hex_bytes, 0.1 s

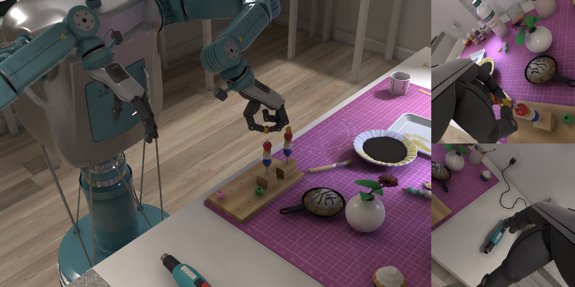R -194 549 867, 0 100 0, 75 0 -67, 96, tips 15 -12 123, 21 106 124, 4 106 125. L 96 656 983, 0 100 0, -100 0 2, 3, tips 18 -33 106, 19 -58 108, 7 -44 67. Camera 828, -2 57 82, 100 4 0

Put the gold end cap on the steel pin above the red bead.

8008008008008008000008008008008008008008008008008087F381E800800800FFF800800800800800800800800800
